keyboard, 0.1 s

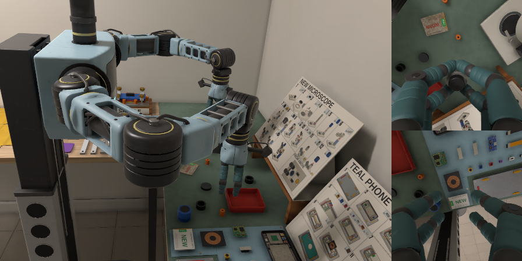R 124 508 695, -1 100 0, -13 0 -99, 38, tips 19 -27 131, 19 27 131, -19 27 131, -19 -27 131. L 117 504 1109, 2 100 0, 56 -1 83, 0, tips 19 5 130, 19 -6 130, -19 -8 130, -19 9 131. Base. Camera 1530, 3 46 89, 100 -7 0

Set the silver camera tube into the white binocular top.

R> x1 L> d5 r9 w14 q7
